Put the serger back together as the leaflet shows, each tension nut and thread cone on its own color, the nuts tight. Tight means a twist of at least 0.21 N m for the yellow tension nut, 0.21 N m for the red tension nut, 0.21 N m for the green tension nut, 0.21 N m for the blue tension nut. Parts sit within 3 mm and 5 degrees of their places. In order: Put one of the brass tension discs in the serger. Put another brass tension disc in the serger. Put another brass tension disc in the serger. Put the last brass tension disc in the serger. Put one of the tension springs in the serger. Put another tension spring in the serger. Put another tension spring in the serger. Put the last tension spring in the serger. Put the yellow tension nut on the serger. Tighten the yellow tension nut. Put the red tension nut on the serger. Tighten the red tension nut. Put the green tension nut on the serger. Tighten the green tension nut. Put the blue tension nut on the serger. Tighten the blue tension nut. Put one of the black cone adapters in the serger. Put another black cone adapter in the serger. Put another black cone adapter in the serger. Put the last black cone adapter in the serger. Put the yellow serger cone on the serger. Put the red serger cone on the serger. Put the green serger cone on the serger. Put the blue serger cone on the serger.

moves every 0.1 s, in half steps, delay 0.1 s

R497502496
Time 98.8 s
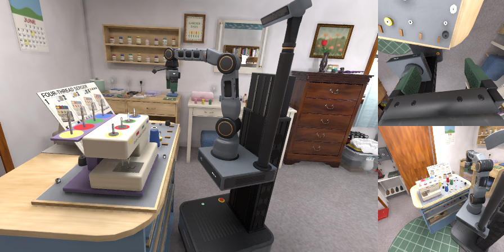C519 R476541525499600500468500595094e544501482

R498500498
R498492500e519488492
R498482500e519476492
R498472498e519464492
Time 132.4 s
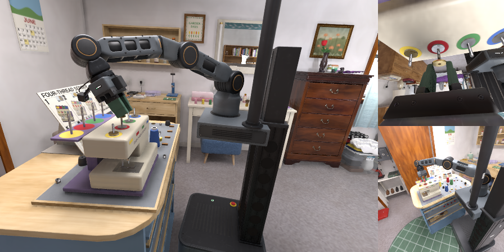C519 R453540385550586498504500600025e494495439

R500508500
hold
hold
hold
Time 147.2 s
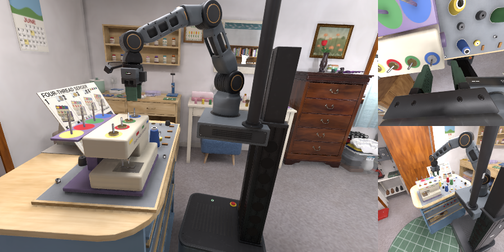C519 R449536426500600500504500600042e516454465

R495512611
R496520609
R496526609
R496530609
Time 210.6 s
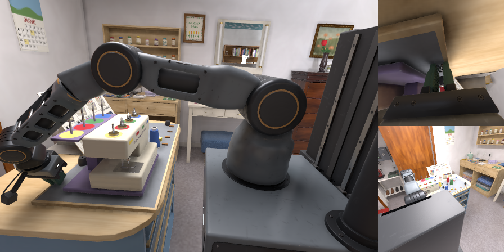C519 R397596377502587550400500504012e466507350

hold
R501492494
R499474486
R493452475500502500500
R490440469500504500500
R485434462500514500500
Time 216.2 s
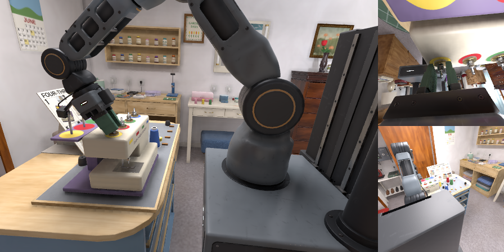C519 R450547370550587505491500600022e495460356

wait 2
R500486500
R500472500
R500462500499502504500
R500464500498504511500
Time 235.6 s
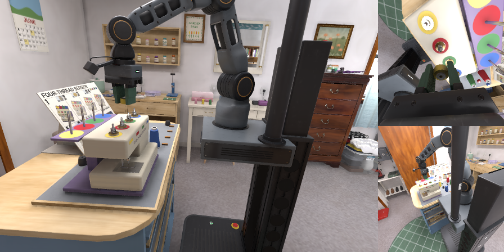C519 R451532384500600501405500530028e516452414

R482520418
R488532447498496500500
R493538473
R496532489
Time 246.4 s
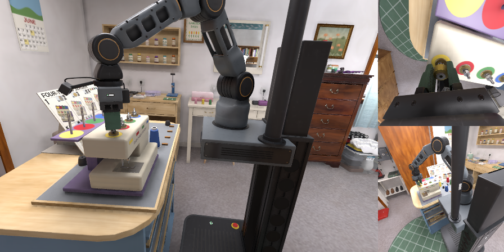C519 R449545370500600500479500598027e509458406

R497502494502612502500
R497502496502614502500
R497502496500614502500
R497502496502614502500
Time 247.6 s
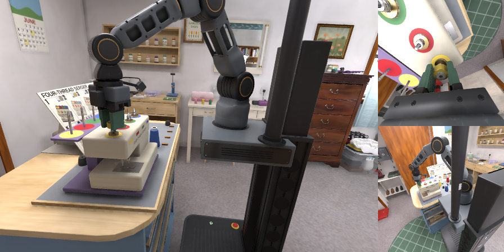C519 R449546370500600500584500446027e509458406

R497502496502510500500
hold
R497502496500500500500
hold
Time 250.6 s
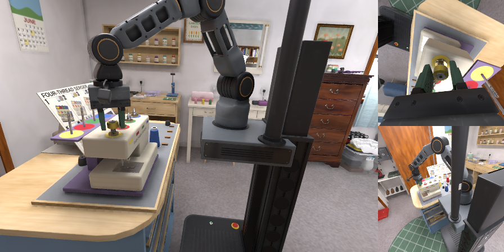C519 R449546370500600500424500435037e509458406

R497502496500386500500
R497502496500386500500
R497502496502388500500
R497502496502392500479
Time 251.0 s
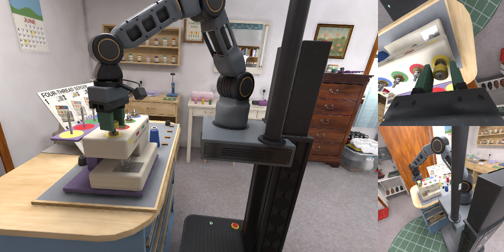C519 R449545370500600500496500400037e509458406

R497504496500426498500
R497502496500474498500
R498502498500536500500
R497502496500586502500
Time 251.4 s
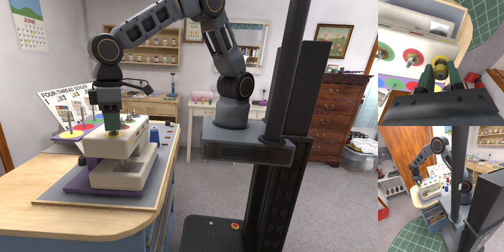C519 R449546370500600501535500406029e509458406

R497502496500610502500
R497502496500616500500
R497502496500614500500
R497502494500614500500
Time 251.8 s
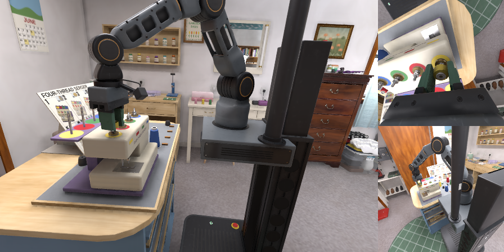C519 R449546370500600500458500409028e509458406

R497502494500614500500
R497502494500614502500
R497502494500612502500
R497502494500612500500
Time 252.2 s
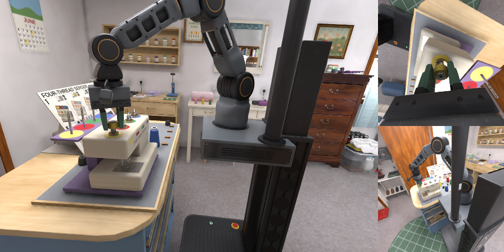C519 R449546370500600500408500460028e509458406

R497502494500614500500
R497502494500616500500
R497502494500614500500
R497502494500614502500
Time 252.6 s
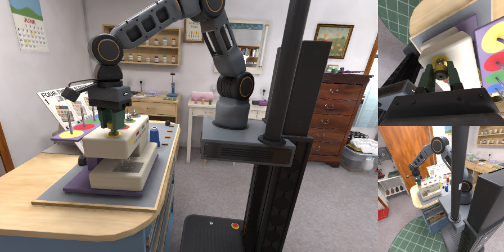C519 R449546370500600500413500550028e509458406

R497502494500614502500
R497502494500614502500
R497502494500612502500
R497502494500614502500
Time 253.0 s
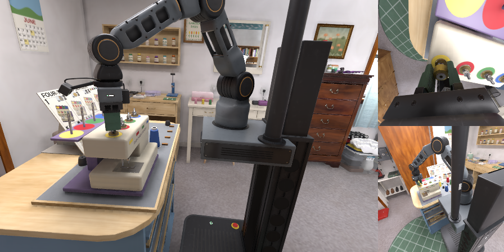C519 R449546370500600500477500597028e509458406

R497502496500614502500
R497502496500614502500
R497502496500614500500
R497502494500616500500
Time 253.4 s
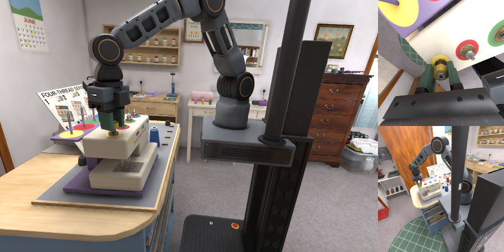C519 R449546370500600500547500588028e509458406

R497502494500614500500
R497502494500614500500
R497502494500614500500
R497502494500614500500
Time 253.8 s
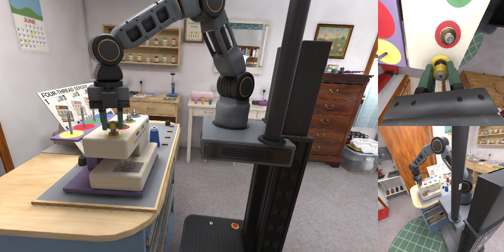C519 R449546370500600500599500514028e509458406

R497502496500614500500
R497502496500608500510
R497502496502572500509
R497502496502534500500
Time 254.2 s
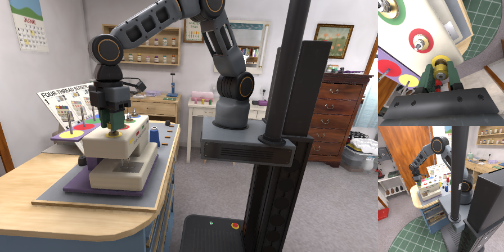C519 R449546370500600500580500440028e509458406

hold
hold
hold
R497502496500500500500
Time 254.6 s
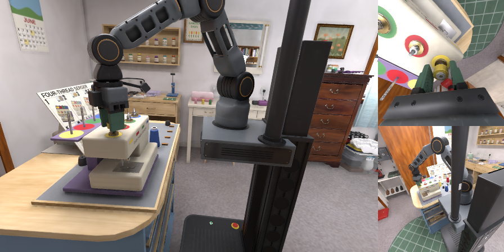C519 R449546370500600500575500434037e509459405

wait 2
R497502496500454500500
R497502496500408500500
R497502496500386500500
R497502496500386500500
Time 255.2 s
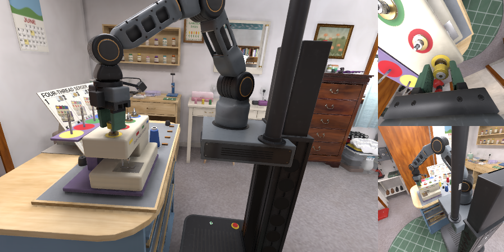C519 R449546370500600500592500460037e509458405

R497502496500386498500
R497502496500386498500
R497504496500386498500
R498504498500386500500
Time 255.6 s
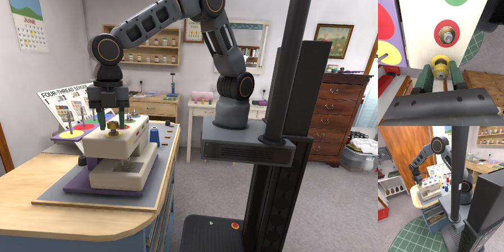C519 R449546370500600500586500550037e509458406

R498502498500386500500
R497502496502386500500
R497502496502386500500
R497502496500386498500
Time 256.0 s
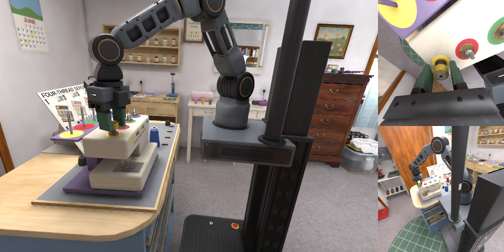C519 R449546370500600500532500595037e509458406

R497502496500386498500
R497502496500386500500
R497502496500386500500
R497502496500386498500
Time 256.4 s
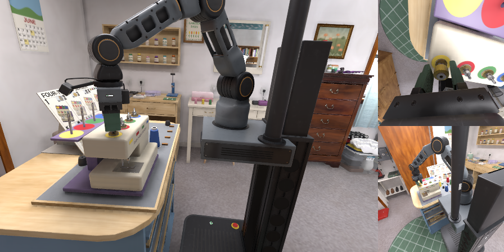C519 R449546370500600500452500587037e509458406

R497502496502386498500
R497504496502386500500
R497502496500386500500
R497502496500386500500
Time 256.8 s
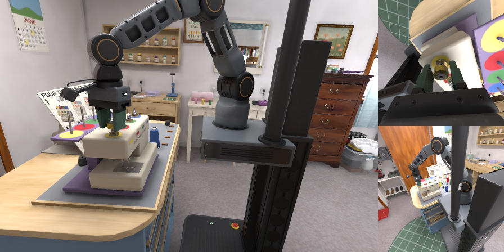C519 R449546370500600501401500513037e509458405

R497502496500386500500
R499502496500386498500
R497502496500386498500
R498502498500386500500
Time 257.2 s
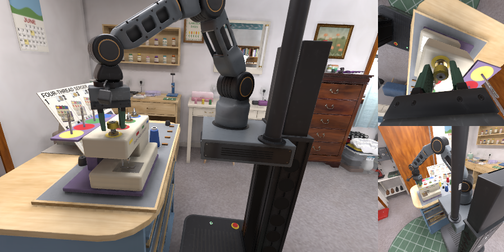C519 R449546369500600500423500436037e509458405

R498502498500386500500
R497502496500386500500
R497504496500386500500
R497504496502392500478
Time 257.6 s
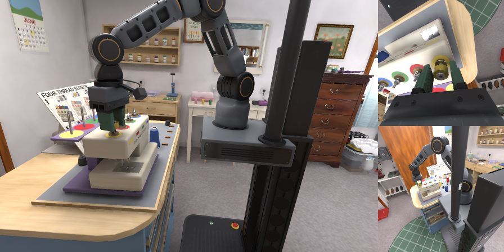C519 R449546370499600500496500400037e509458406

R497502496502428498500
R497502496500474498500
R497502496500536500500
R497502496500586502500
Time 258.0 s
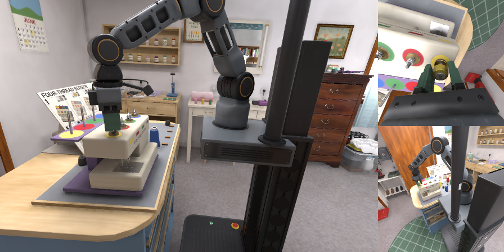C519 R449546370500600500534500406029e509458405

R497502496500610500500
R497502496500616500500
R497502496500614502500
R497502494500614502500
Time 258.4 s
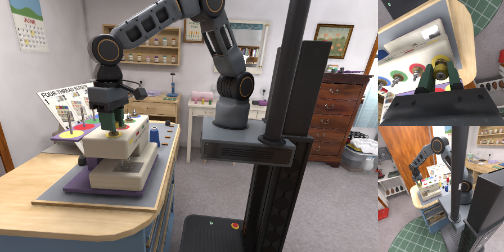C519 R449546370500600500458500409028e509458406

R497502494500614502500
R499502494500616500500
R497502494500614500500
R497502494500614502500
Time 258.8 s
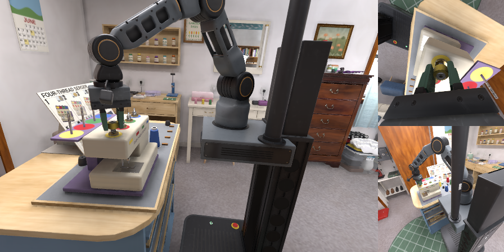C519 R449546370500600501405500469028e509459405

R497502494500614502500
R497502494500614502500
R497502494500614502500
R497502494500616502500
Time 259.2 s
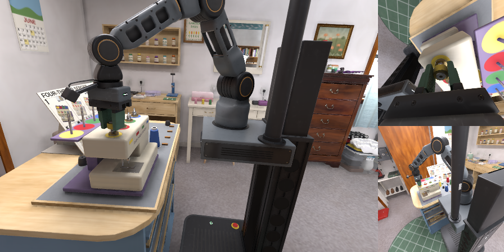C519 R449546370500600501413500549028e509459405

R497502494500614502500
R497502494500614502500
R497502494500614502500
R497502494500614502500
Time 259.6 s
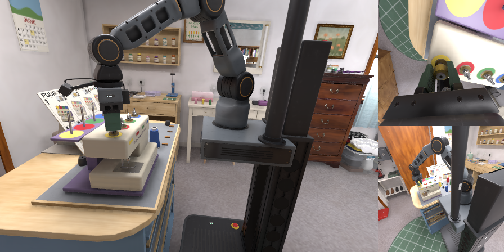C519 R449546370500600500477500597028e509458406

R497502494500614502500
R497502494500614500500
R497502494500614500500
R497502494500614500500
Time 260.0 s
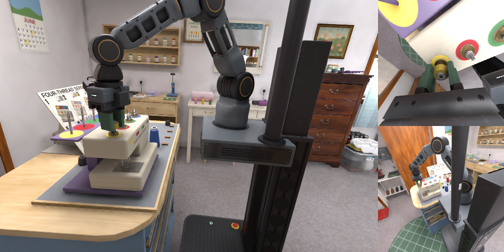C519 R449546370500600500557500582028e509458405

R497502496500614500500
R497502496500612502500
R497502496500614502500
R497502496500614502500
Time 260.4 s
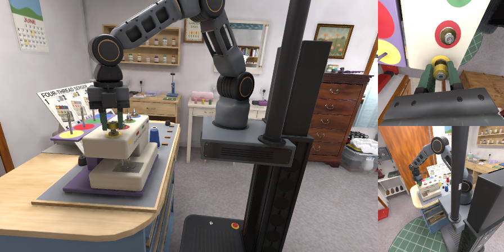C519 R449546370500600500597500524028e509458406

R497502496500614500500
R497502496500608502510
R497502496502574502509
R497502496502534500500
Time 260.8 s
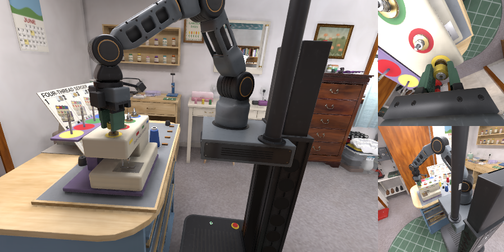C519 R449546370500600500584500446028e509458406

R497502496500510500500
R497502496
hold
hold
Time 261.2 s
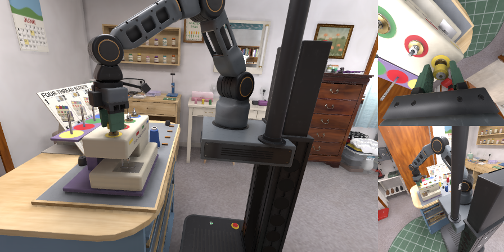C519 R449546370500600500575501434037e509458405

hold
hold
R497502496500454500500
R497502496500408498500
R497502496500388498500
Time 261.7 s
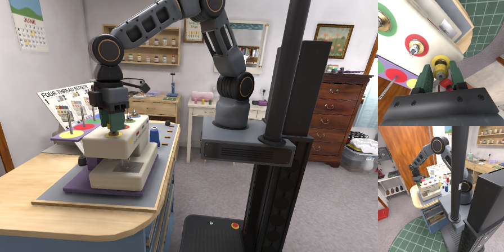C519 R449546370499600500587501451037e509458406

R497502496500386500500
R497502496500386500500
R497502496502386500500
R497504496502386498500
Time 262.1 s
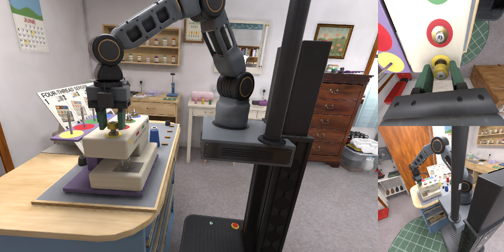C519 R449546370500600500598500521037e509458406

R497504496500386498500
R497502496500386498500
R498502498500386500500
R497502496500386500500
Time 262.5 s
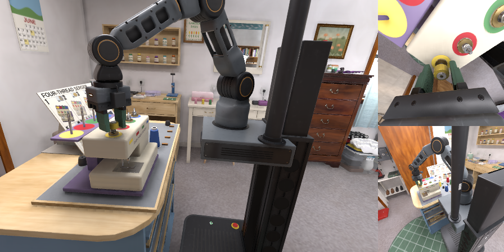C519 R449546370500600500541500591037e509458405

R497502496500386500500
R497502496500386498500
R497502496502386498500
R497502496502386500500
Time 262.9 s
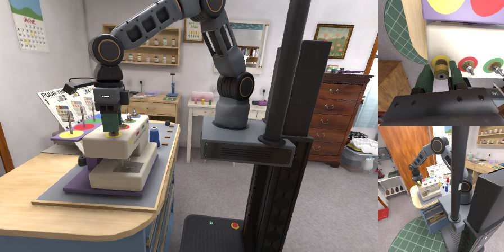C519 R449546370500600500460500592037e509459405

R497502496500386500500
R498502498500386498500
R498502498500386498500
R497504496500388500500
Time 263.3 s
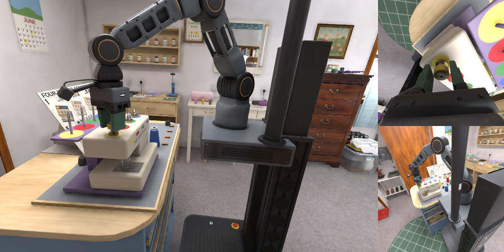C519 R449546370500600500405500533037e509458406

R497502496500386500500
R497502496500386500500
R497502496500386500500
R497502496502386500500
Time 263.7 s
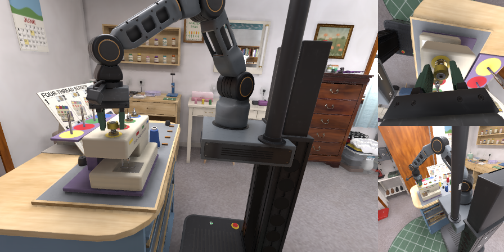C519 R449546370500600500412500452037e509458406

R497502496502386498500
R497502496500386498500
R497502496500386498500
R498502498500386500500
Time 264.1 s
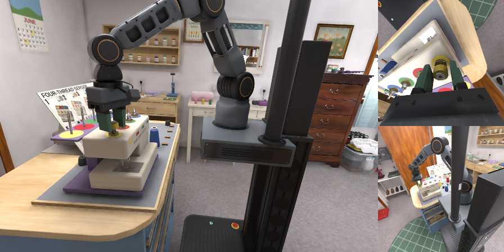C519 R449546370500600500466500406037e509459405

R497504496500392500479
R497502496500428500500
R497502496500466500500
hold
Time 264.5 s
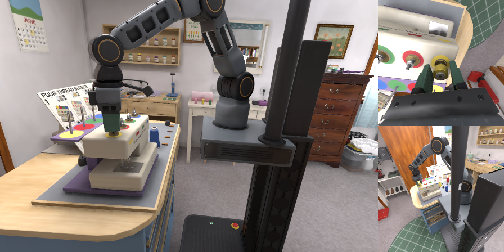C519 R449546370500600500538501407036e509458405

hold
hold
hold
hold
R499502496500546500500
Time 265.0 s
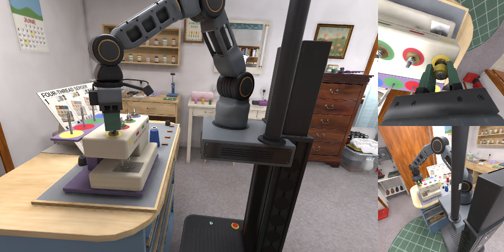C519 R449546370499600500540501408027e509458406

R499502496500592500500
R499502496500614500500
R499502496500616500500
R499502494500616500500
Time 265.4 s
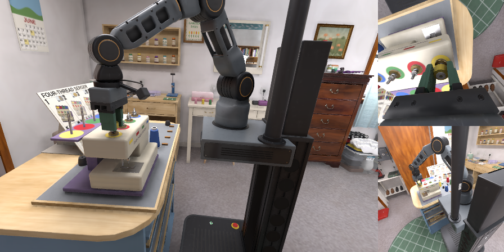C519 R449546370500600500468500405027e509458406

R499502494500616500500
R499502494500616500500
R499502494500616500500
R497502494500616502500
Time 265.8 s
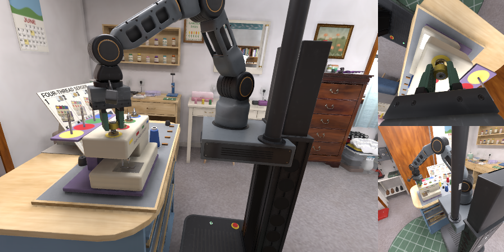C519 R449546370500600500413500451027e509458406

R497502494500616502500
R497502494500616500500
R497502494500614500500
R497502494500616502500
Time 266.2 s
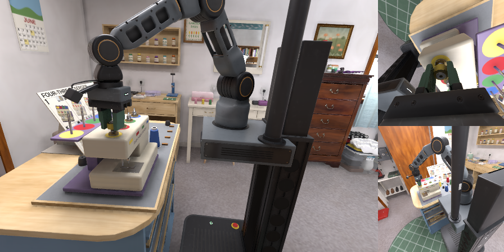C519 R449546370500600500409500541027e509459405

R497502494500616502500
R497502494500616502500
R497502494500616502500
R497502494500616502500
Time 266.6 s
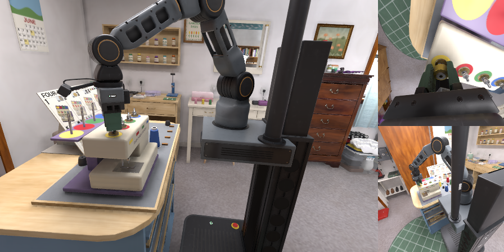C519 R449546370500600500469500595027e509458406

R497502494502616502500
R497502494502616502500
R497502494502616502500
R497502494502616502500
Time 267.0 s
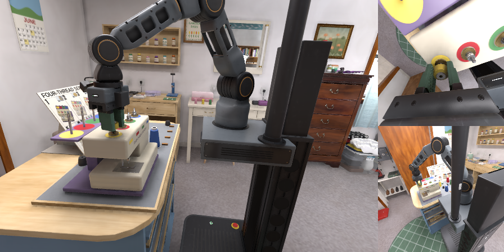C519 R449546370500600500541500591027e509459406

R497502496502616502500
R497502496502616502500
R497502496502610500500
R501502496500468500500
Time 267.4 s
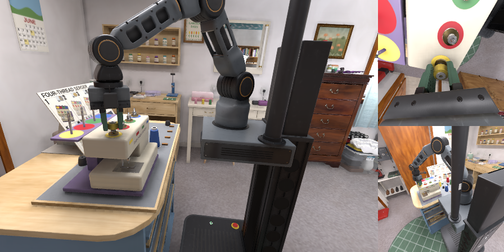C519 R449546370500600500595500532027e509458405

hold
hold
hold
hold
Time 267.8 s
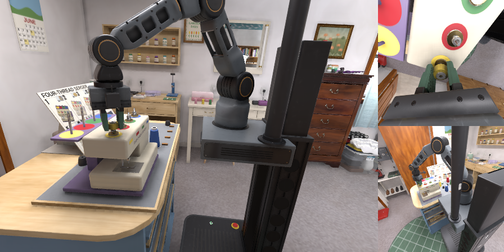C519 R449546370500600500585500553027e509458406

R499502496500524500500
R499502496500548500500
R499502496500540500500
hold
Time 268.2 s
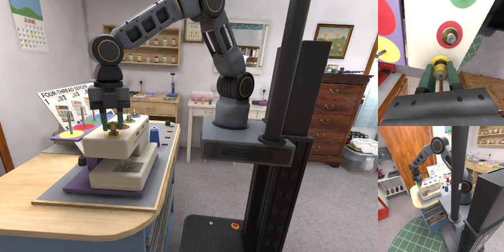C519 R449546370500600500594500535027e509458405

hold
hold
R501502496500500500500
hold
hold
hold
R501502496500500500511
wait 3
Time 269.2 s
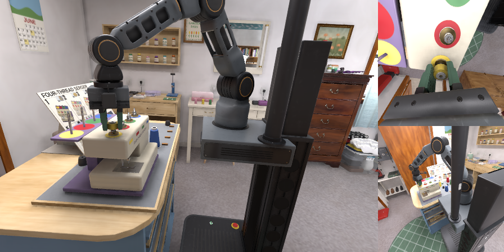C519 R449546370500600500595500533027e509458405

R499502496
hold
hold
hold
R497486496500502500500
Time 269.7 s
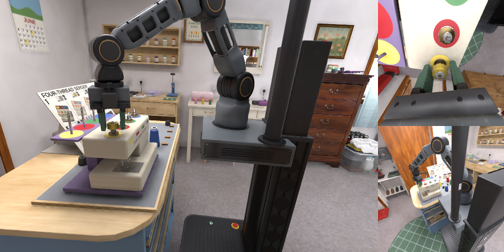C519 R450546369500600500595500533038e509458405

R496472499
R496464509
R492466524500498500506
R487476551500494500500
